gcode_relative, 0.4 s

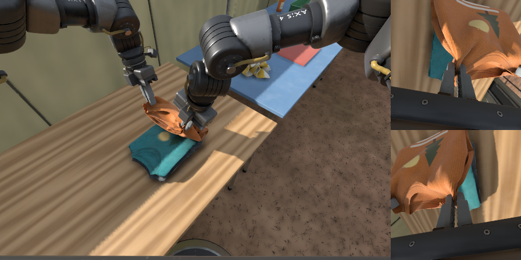R 488 28 963, 18 27 -95, -63 -70 -32, 6. L 596 154 962, -24 -22 -95, -62 -71 32, 7. Base. Head 0 52. Camera 125 0 1401, 61 0 -79, 0 -100 0

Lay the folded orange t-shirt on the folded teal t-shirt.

T1 G91 G1 X-13.7 Y13.5 Z-10.4 A0.0 B-0.1 C0.5 S5.4
T2 G91 G1 X-14.7 Y14.0 Z-10.7 A-0.1 B-0.1 C0.6 S5.9
